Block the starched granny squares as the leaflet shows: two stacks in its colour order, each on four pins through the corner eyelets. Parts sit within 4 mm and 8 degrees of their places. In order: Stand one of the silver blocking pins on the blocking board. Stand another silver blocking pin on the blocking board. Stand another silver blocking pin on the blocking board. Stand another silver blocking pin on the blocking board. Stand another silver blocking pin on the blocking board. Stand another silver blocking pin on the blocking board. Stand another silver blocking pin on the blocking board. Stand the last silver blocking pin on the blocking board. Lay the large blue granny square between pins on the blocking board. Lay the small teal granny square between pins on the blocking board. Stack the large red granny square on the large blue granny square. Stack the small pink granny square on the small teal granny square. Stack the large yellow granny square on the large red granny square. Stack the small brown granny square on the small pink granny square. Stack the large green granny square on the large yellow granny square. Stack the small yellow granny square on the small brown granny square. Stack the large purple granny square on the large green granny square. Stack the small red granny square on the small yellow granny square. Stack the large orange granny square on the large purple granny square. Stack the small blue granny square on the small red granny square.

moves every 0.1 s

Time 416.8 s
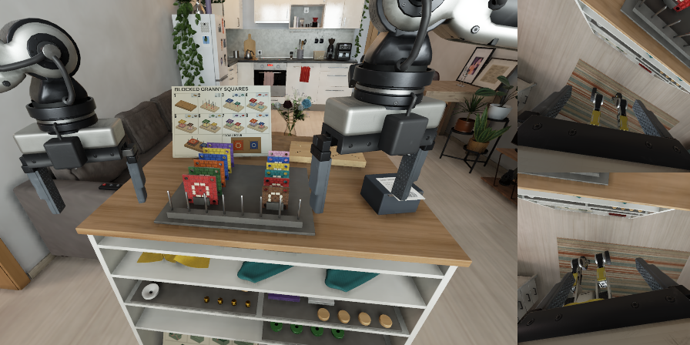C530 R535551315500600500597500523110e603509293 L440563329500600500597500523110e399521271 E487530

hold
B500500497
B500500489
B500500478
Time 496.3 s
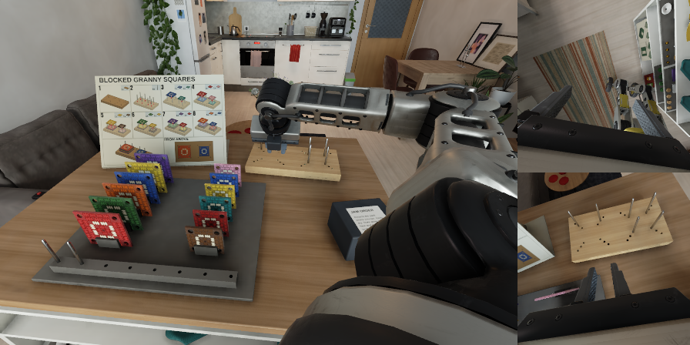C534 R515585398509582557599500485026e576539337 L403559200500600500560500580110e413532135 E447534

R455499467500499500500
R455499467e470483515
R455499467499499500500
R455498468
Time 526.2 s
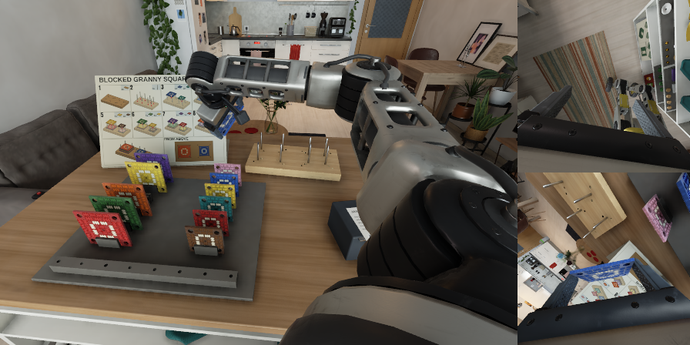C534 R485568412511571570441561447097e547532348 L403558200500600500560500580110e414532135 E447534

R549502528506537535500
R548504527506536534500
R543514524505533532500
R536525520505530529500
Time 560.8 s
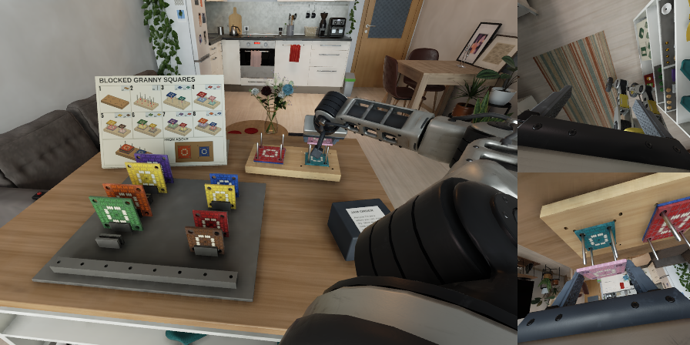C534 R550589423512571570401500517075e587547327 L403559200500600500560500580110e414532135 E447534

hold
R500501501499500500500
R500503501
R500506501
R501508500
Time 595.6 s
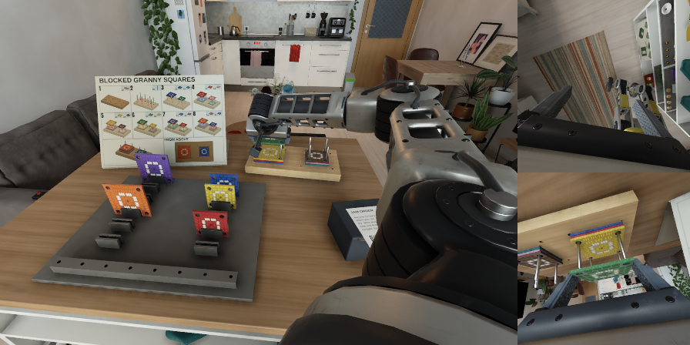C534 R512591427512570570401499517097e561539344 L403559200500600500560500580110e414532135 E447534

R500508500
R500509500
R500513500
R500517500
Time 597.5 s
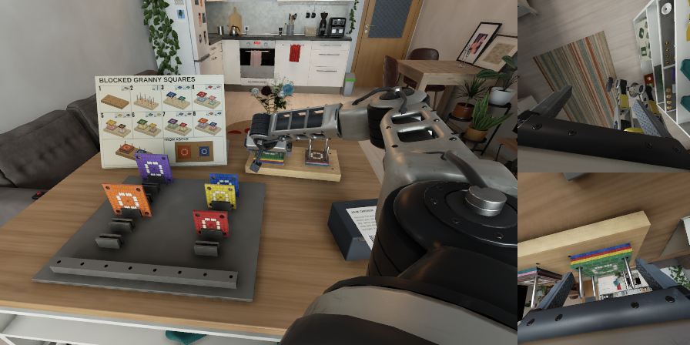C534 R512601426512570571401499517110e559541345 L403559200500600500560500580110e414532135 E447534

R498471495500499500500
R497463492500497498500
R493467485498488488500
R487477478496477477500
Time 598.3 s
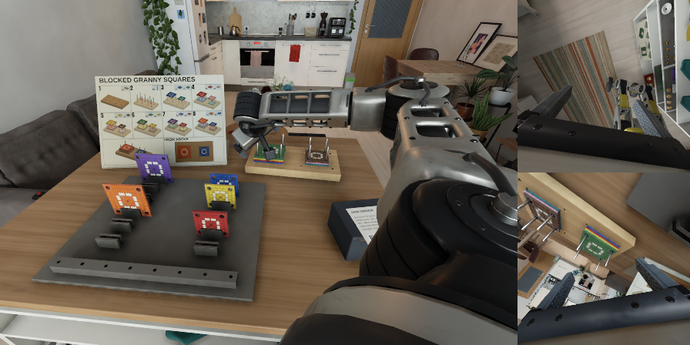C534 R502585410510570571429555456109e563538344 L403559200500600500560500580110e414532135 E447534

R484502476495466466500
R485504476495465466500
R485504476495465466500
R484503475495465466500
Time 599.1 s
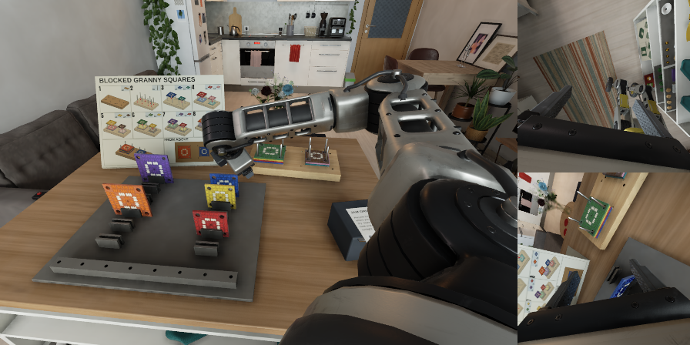C534 R490588390508570571557555439090e556536346 L403559200500600500560500580110e414532135 E447534

R484503476496465466500
R485503475496466467500
R483504473496469470500
R482505473497474475500
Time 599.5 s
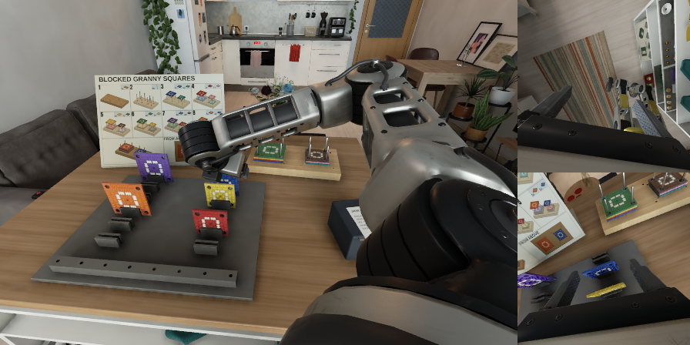C534 R482588379507571570597513477090e548532348 L403558200500600500560500580110e413532135 E447534

R486506478498485485500
R491505485499495495500
R495503492
hold
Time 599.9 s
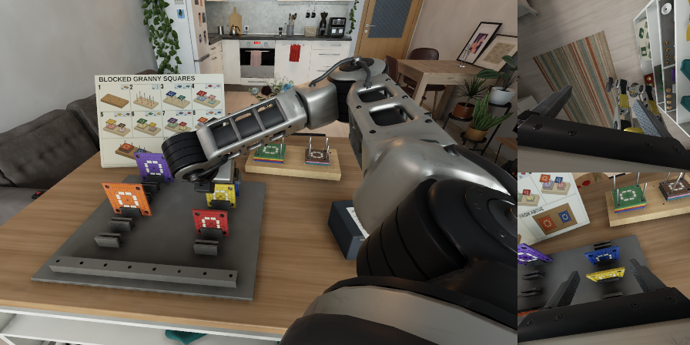C534 R478590372507571570600499491090e542531349 L403558200500600500560500580110e413532135 E447534

hold
hold
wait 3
R501506500
R501512501501500500500
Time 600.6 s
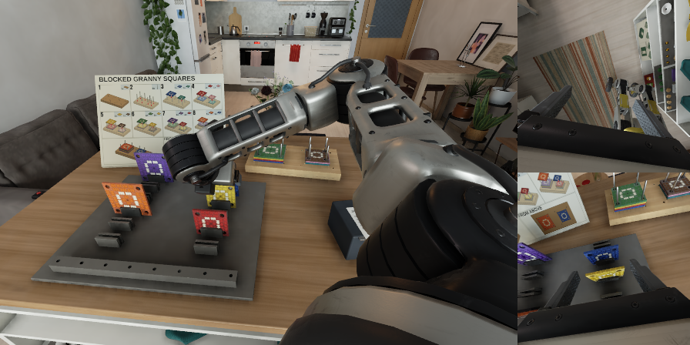C534 R478591372507571570600500491090e542531349 L403558200500600500560500580110e413532135 E447534

R500517501
R500518500
R500517500
R500513500
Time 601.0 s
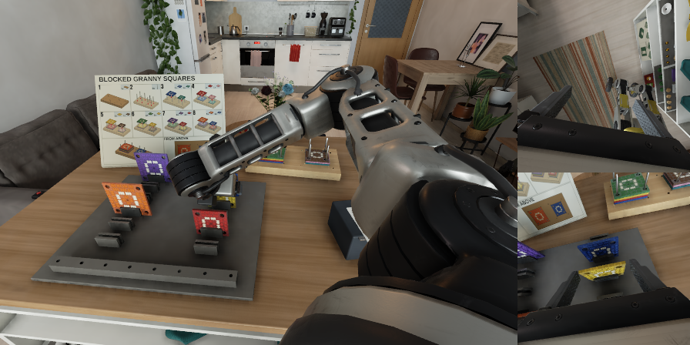C534 R478600372507570571600500491090e540534349 L403558200500600500560500580110e413532135 E447534

R500507500
hold
hold
R500500500500500500460
R500500500500500500460
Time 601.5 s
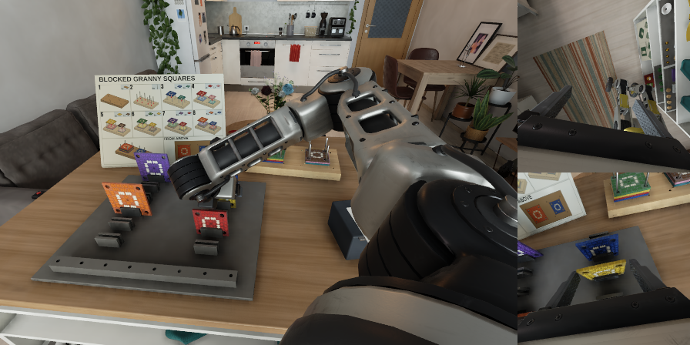C534 R478601372507570571600500491089e539535350 L403558200500600500560500580110e413532135 E447534

R500500500500500500460
R500500500500500500490
R500500500500500500490
R500500500500500500490
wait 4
R500492500
R500482500
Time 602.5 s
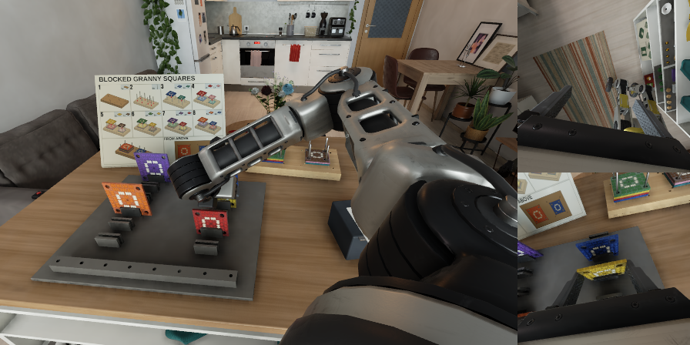C534 R478599372507570571600500491075e540534349 L403558200500600500560500580110e413532135 E447534

R500469500500500501500
R502459502500503503500e513486498
R511458508501513512500e520487496
R522464515502523522500e531498494
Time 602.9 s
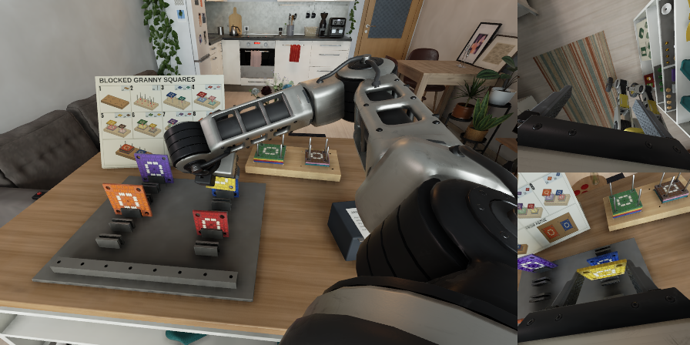C534 R480584373506571570598509482075e546530348 L403559200500600500560500580110e414532135 E447534

R531477522503531529500e538508492
R536488526504535534500e540511489
R538495528505537535500
R539499527504537535500
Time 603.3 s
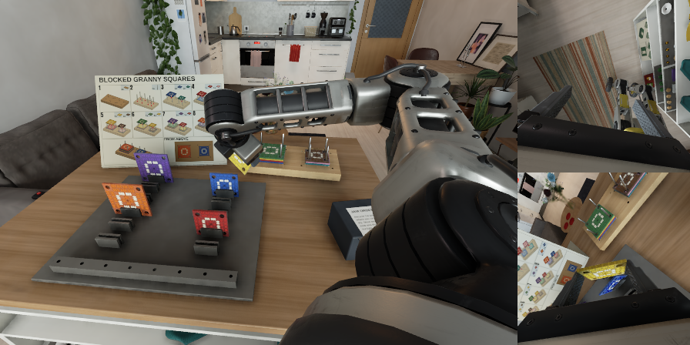C534 R495577384508571570562552441075e563534344 L403558200500600500560500580110e414532135 E447534

R539501527504536535500
R539500527505536535500
R539500527505537535500
R538500527505537536500
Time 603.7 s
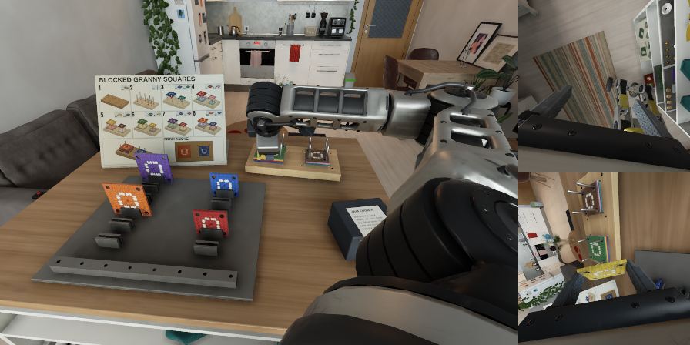C534 R512577396509571570490571430075e576539336 L403558200500600500560500580110e414532135 E447534

R538500527505537536500
R539500527505537535500
R539500527505537535500e513511487
R539500527505537535500
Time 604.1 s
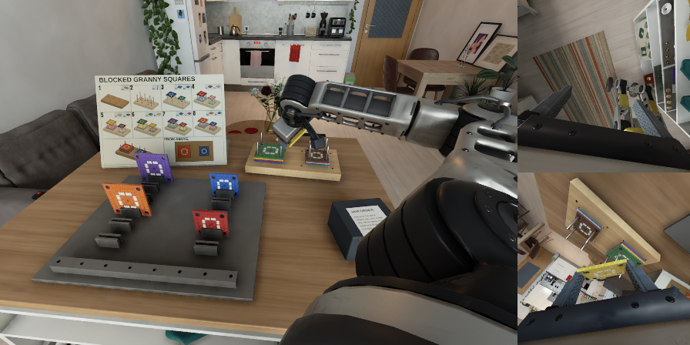C534 R529577408511571570423550461075e584543330 L403558200500600500560500580110e414532135 E447534

R539502527506537535500
R538506527506535533500
R535515524504527525500
R530524520503517516500
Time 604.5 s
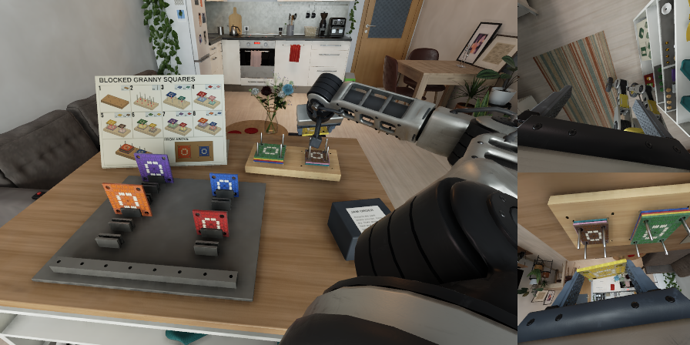C534 R546581420512571569401507509075e587546327 L403559200500600500560500580110e414532135 E447534

R517524512502508508500
R506519504e500505499
R500511500e499502501
Re500500500
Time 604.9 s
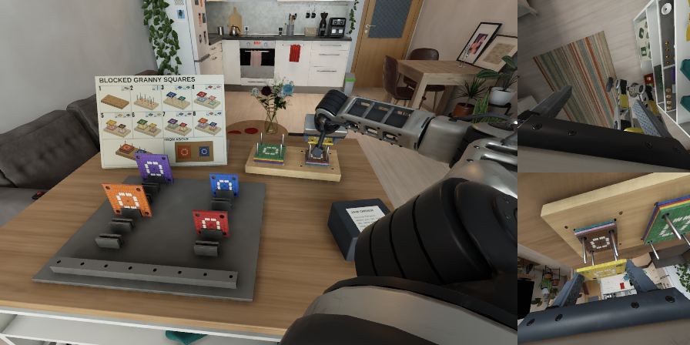C534 R551589423512571570401500517075e587547327 L403559200500600500560500580110e414532135 E447534

hold
hold
hold
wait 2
R500501501499500500500
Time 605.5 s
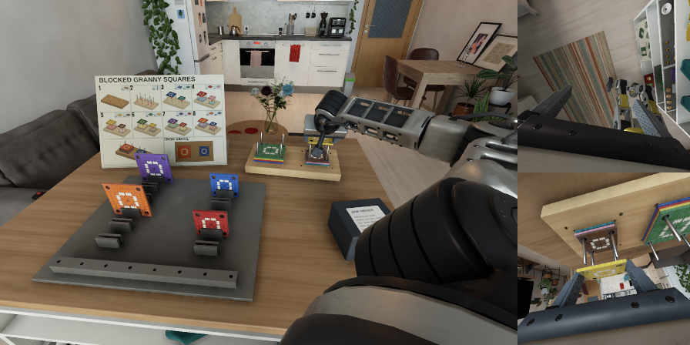C534 R550589423512571569401500516075e587547327 L403559200500600500560500580110e414532135 E447534

R500503501
R500506501
R500508500
R500509500
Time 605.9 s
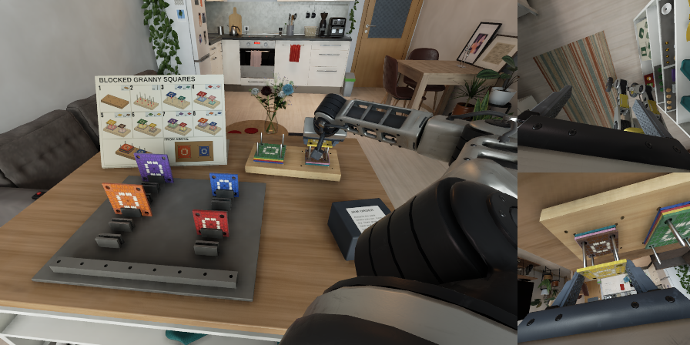C534 R550591423512572569401500517075e587547327 L403559200500600500560500580110e414532135 E447534

R500509500
R500513500
R500517500
R500519500
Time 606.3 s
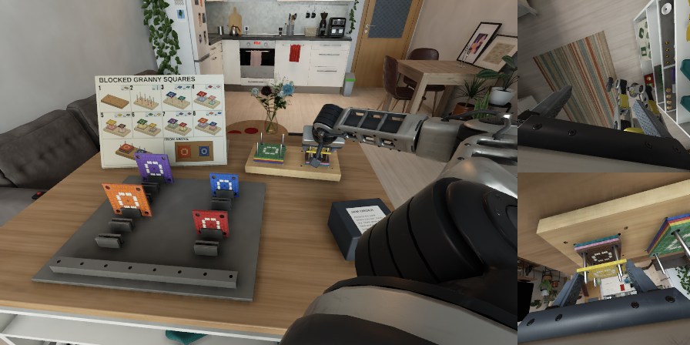C534 R550598423512571569401500517075e586546328 L403559200500600500560500580110e414532135 E447534

R500518500
R500512500
R500506500
R500503500
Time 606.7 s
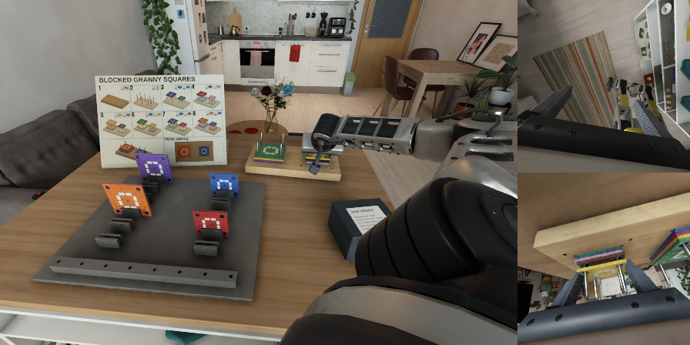C534 R550603423512571569401500516075e585545329 L403559200500600500560500580110e414532135 E447534

hold
hold
hold
R500500499500500500515
hold
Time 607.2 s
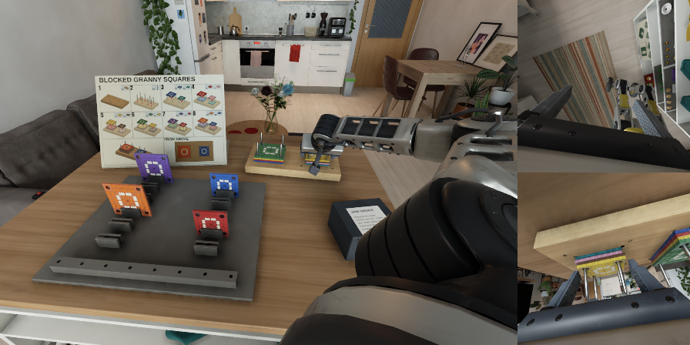C534 R550603423512571569401500516090e585545329 L403559200500600500560500580110e414532135 E447534

hold
hold
hold
hold
R500493500
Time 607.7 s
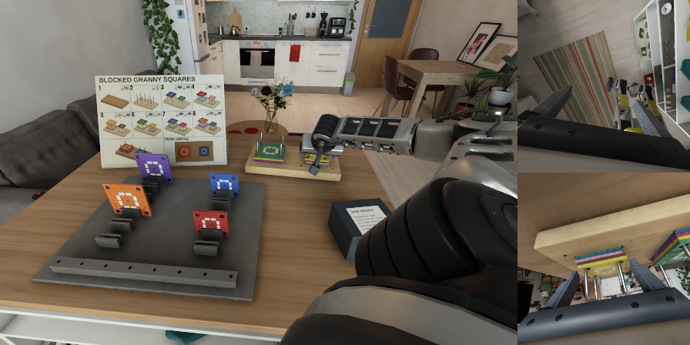C534 R551603423512571569401500516090e585545329 L403559200500600500560500580110e414532135 E447534

R500484499
R498472497
R494463495499499499500
R480465493499495495500
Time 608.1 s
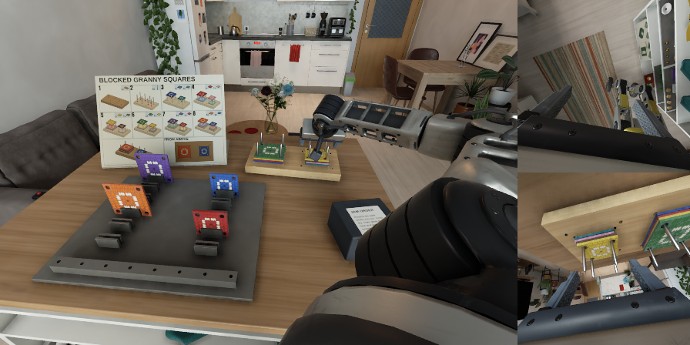C534 R549592422512572569401501516090e587546327 L403559200500600500560500580110e414532135 E447534

R464472492498488488500
R451484491497478479500
R445494491496469471500
R443500491495466468500
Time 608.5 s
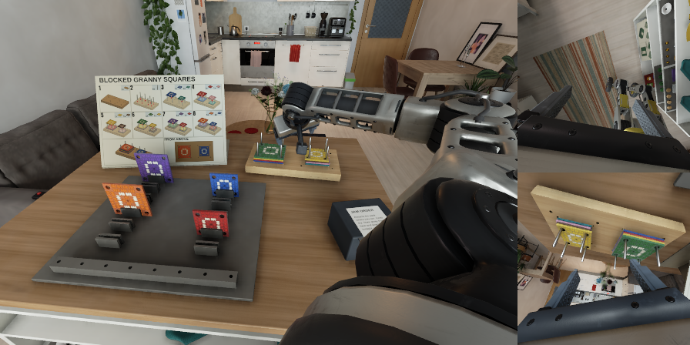C534 R530584418511571569406530484090e580541334 L403559200500600500560500580110e414532135 E447534

R443501491495465467500
R443501491495465467500
R443501491495465467520
R443501491495466467500e454485518
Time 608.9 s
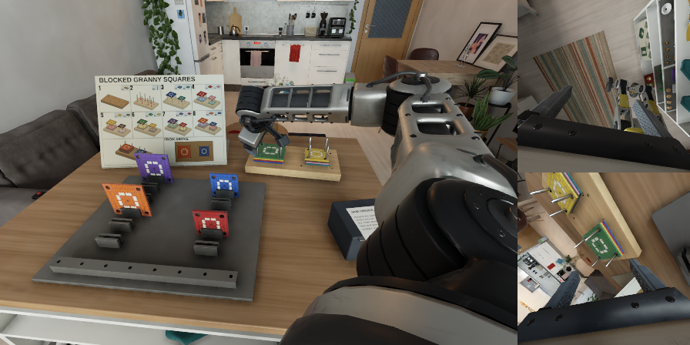C534 R501584413510571569460567437104e563536344 L403558200500600500560500580110e414532135 E447534

R443502491496465467500e452483515
R443500491496465468500
R443501490496465468500
R443501491496465467500
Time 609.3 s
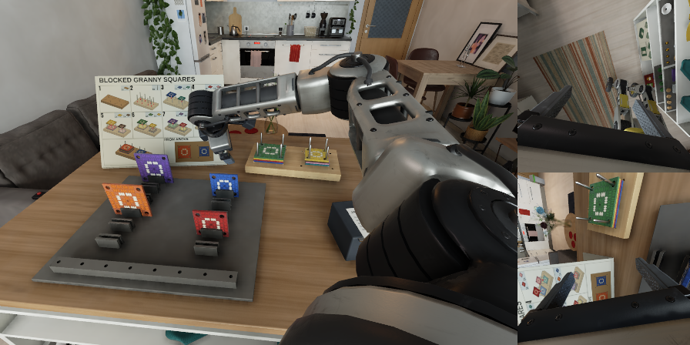C534 R476585409509571570531565431110e541530349 L403559200500600500560500580110e414532135 E447534

R443501491496465467500
R443501490496465467500
R443500490497465467500
R442501491497466467500
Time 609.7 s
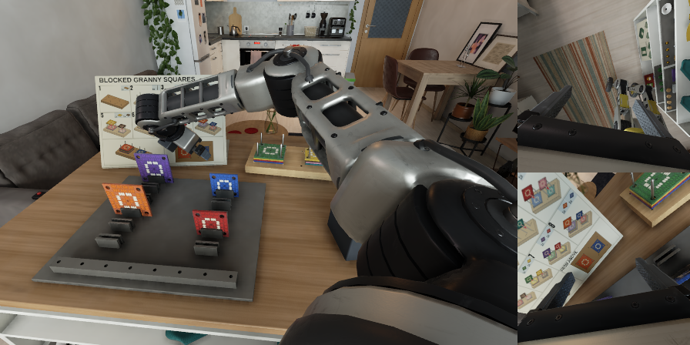C534 R454585406508570571582536455110e517527347 L403559200500600500560500580110e414532135 E447534

R443501491497468469500
R446501491498475477500
R453500492499484486500
R466500494499493494500
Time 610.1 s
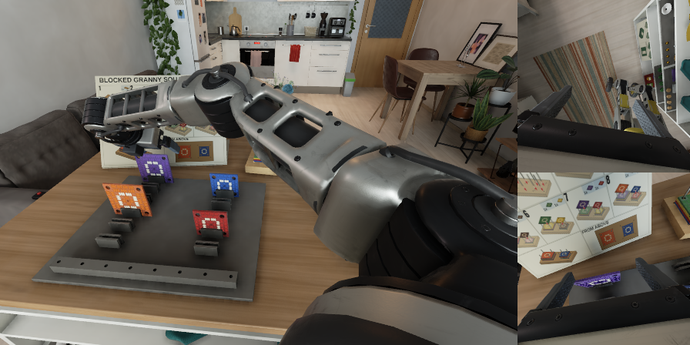C534 R429586401507571571600500490110e493531337 L403559200500600500560500580110e414532135 E447534

R480500497
R491500499
hold
hold
hold
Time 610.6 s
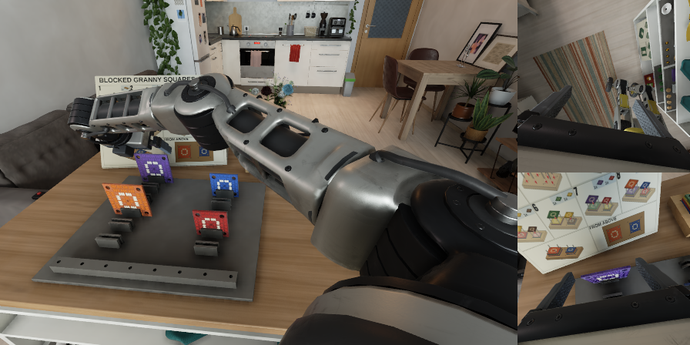C534 R425586401506571570600501490110e487534333 L403559200500600500560500580110e414532135 E447534

hold
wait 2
R500506500
R500512500500501499500
R500517500
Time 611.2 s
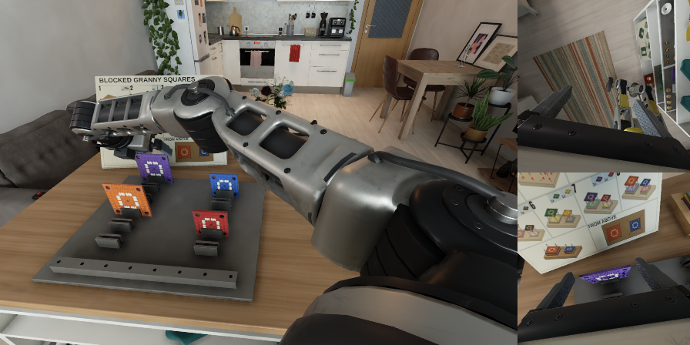C534 R425588401507571570599500490110e486536332 L403559200500600500560500580110e414532135 E447534

R500518501
R500517501
R500513500
R500507499
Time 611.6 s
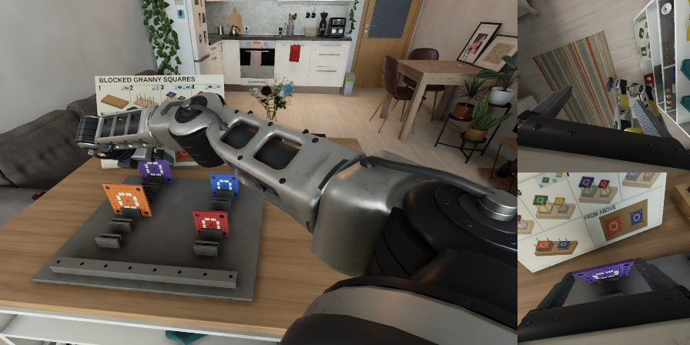C534 R425595401507571570599500490110e484540331 L403559200500600500560500580110e414532135 E447534

hold
hold
R500500500500501500460
R500500501500501500460
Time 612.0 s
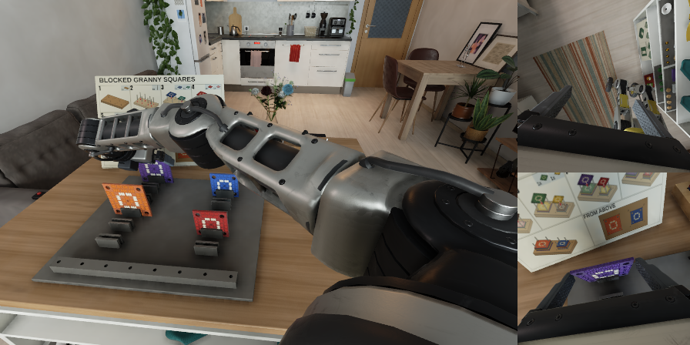C534 R425596401508571570599500489109e484541331 L403559200500600500560500580110e414532135 E447534

R500500500500500500460
R500500500500500500490
R500500500500500500490
R500500500500500500490
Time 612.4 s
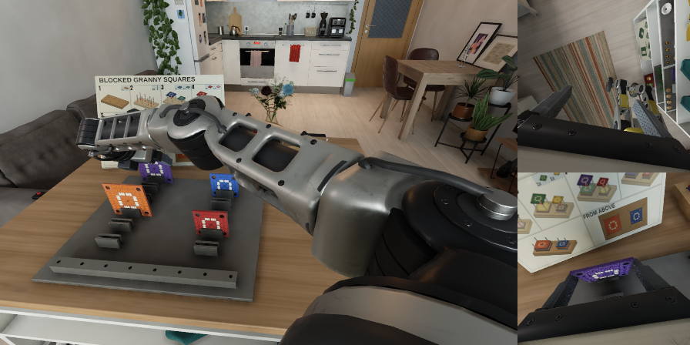C534 R425596401508571570599500489097e484541331 L403559200500600500560500580110e414532135 E447534

R500500500
hold
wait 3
R500493500
R500484500
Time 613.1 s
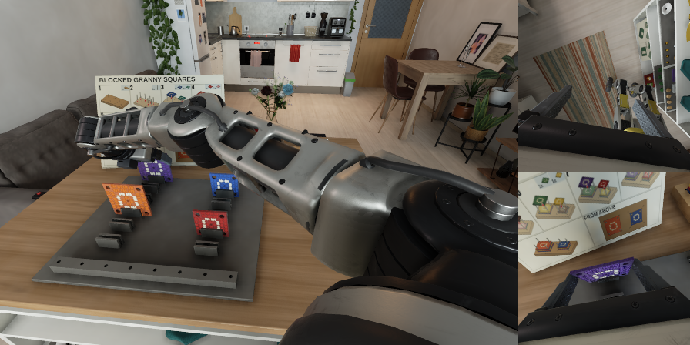C534 R425594401508570571599500489097e484540331 L403559200500600500560500580110e414532135 E447534

R500471500
R501461500
R507456502500503503500
R515457505501509508500
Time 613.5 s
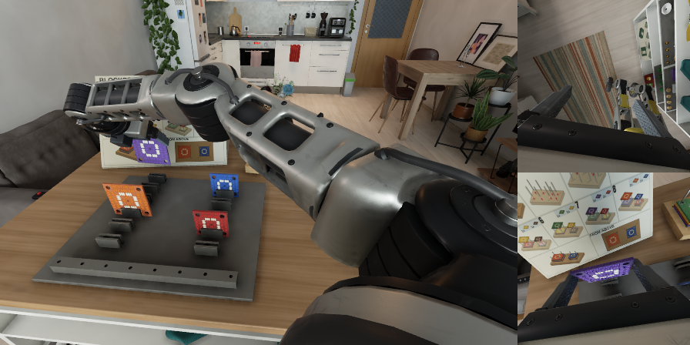C534 R427579401508571570599502487097e488531333 L403559200500600500560500580110e414532135 E447534

R527469509502519519500
R538484512503529528500
R544496513504534532500
R544501513504535534500
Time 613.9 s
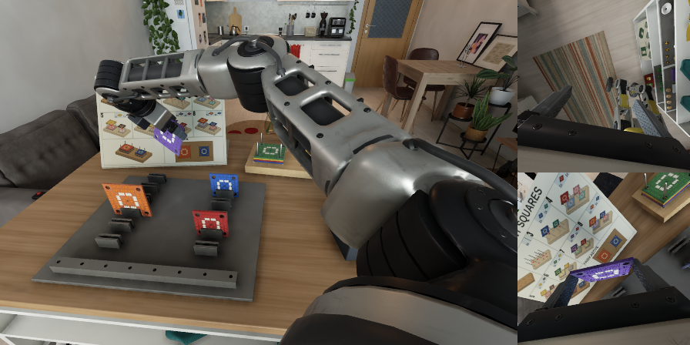C534 R444571406509570570574543448097e504523342 L403559200500600500560500580110e414532135 E447534

R543504513504535534500
R543504513504536534500e540501511
R543505513504536534500e538503509
R543505513505535534500e540506507
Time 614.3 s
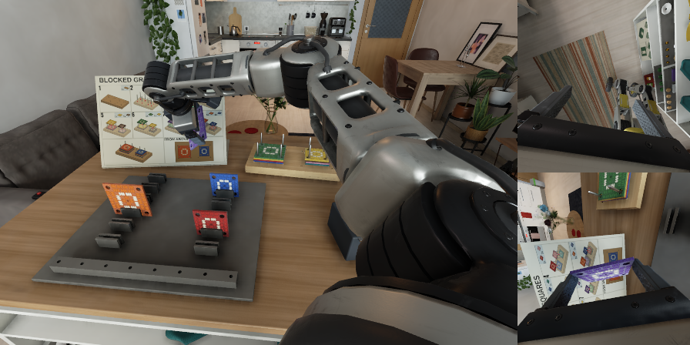C534 R463573412510571570508569429097e522524348 L403559200500600500560500580110e414532135 E447534

R544505513505535534500
R543504513505535534500
R543504513505536534500
R543505513505536534500
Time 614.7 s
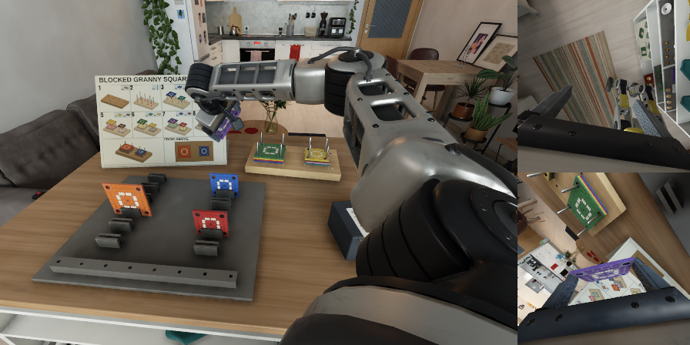C534 R482574418511571570438560449097e539528349 L403558200500600500560500580110e414532135 E447534

R544505513505535533500
R543505513505535533500
R543507513505535534500
R542511513505533532500
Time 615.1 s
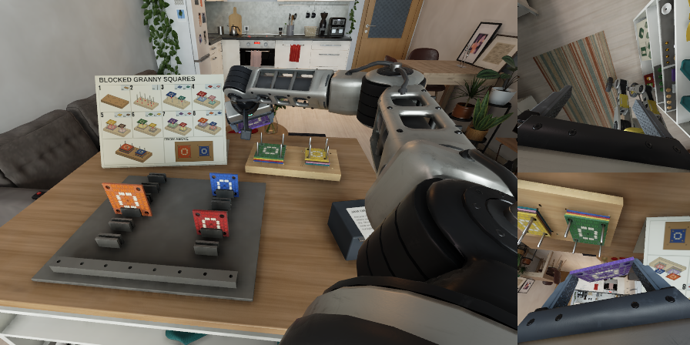C534 R501577424512571569402519496097e554533347 L403558200500600500560500580110e414532135 E447534

R537520511504525523500
R529528509503515514500
R517526505502507506500
R506519501500502502500
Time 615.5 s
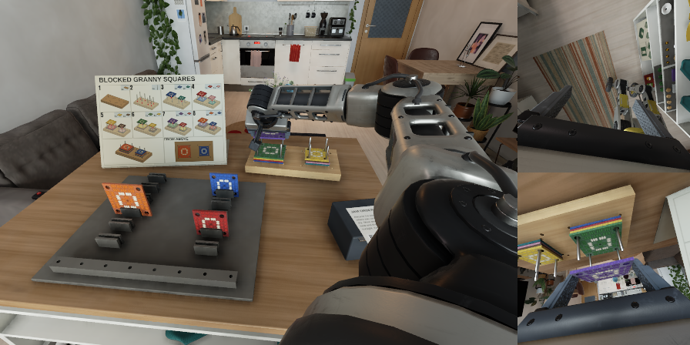C534 R512588427512571570401501517097e561537344 L403558200500600500560500580110e413532135 E447534

R500509500
R500503500
hold
hold
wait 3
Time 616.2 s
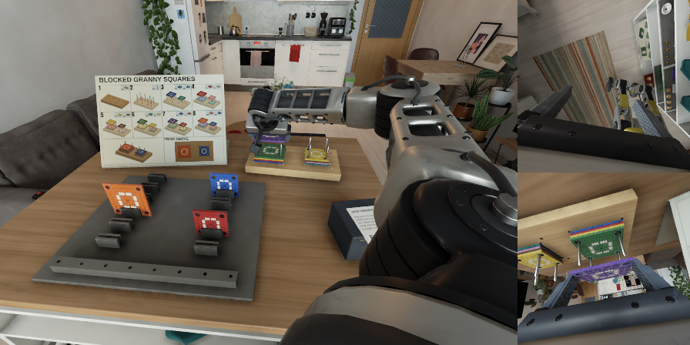C534 R512589427512571569401500517097e561538345 L403558200500600500560500580110e414532135 E447534

R499501500501500502500
R499503500501499503500
R500505500500499502500
R500507500
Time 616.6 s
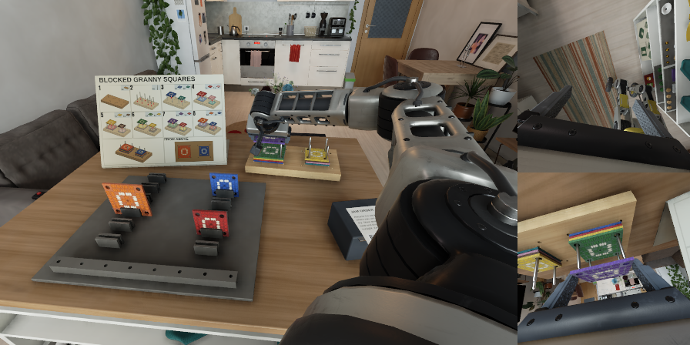C534 R512591427509571570401497516097e562538344 L403558200500600500560500580110e414532135 E447534

R499508500
R500509500
R500512500
R500515500e498500501
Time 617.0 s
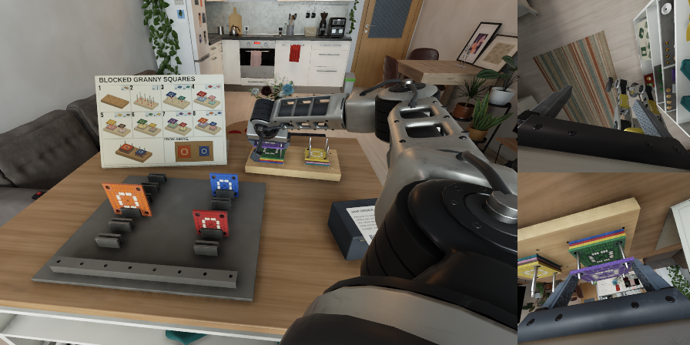C534 R511596427509571570401497516097e561539345 L403558200500600500560500580110e414532135 E447534

R500516500e497500502
R500516500e497501501
R500511499e498501501
R500506499
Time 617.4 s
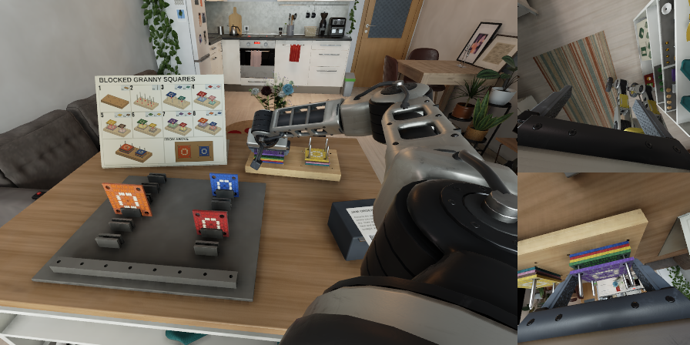C534 R512601427509571570401498516097e559539345 L403559200500600500560500580110e414532135 E447534

hold
R500501500
hold
hold
R500500500500500501513
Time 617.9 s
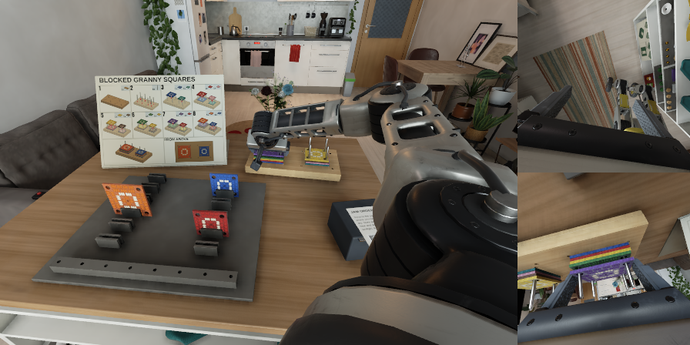C534 R511602427509571570401498516097e559539345 L403559200500600500560500580110e414532135 E447534

hold
R500500500500500500500
hold
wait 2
R500493500
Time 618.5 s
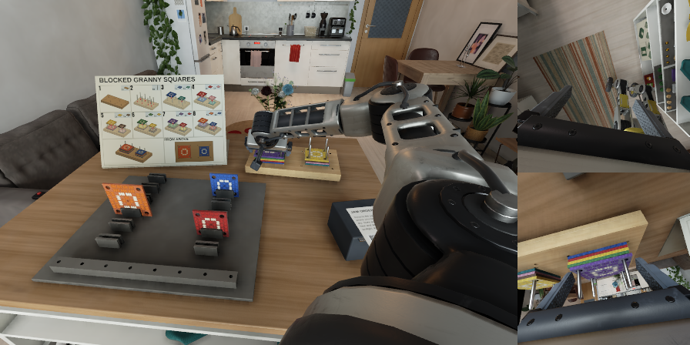C534 R511602427509571570401497516110e559539345 L403559200500600500560500580110e414532135 E447534

R500483498
R499469496
R498459491500498498500
R492462480499488488500
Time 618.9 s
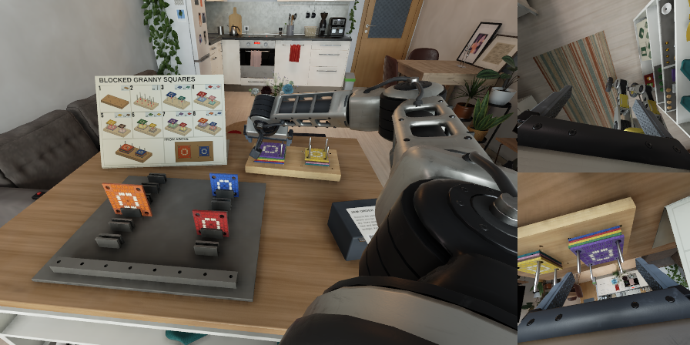C534 R511589424509571570401498514110e563538344 L403559200500600500560500580110e414532135 E447534

R486472468497478478500
R482484462496470470500
R481493460496465466500
R481499459495464464500
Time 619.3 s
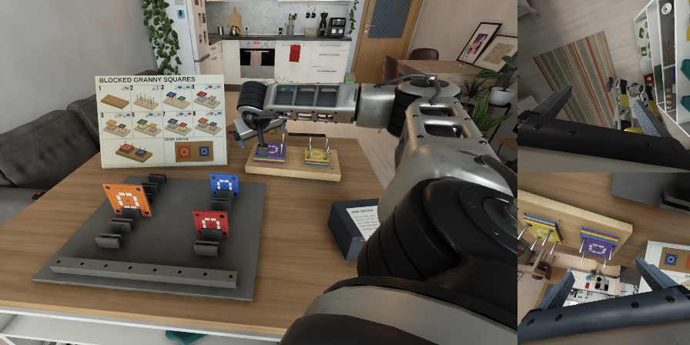C534 R504581409508571570411538473110e566537343 L403559200500600500560500580110e414532135 E447534

R481501459495464464480
R480501459495463464500e490494503
R480501459496463464500e489492504
R480501459496464464500
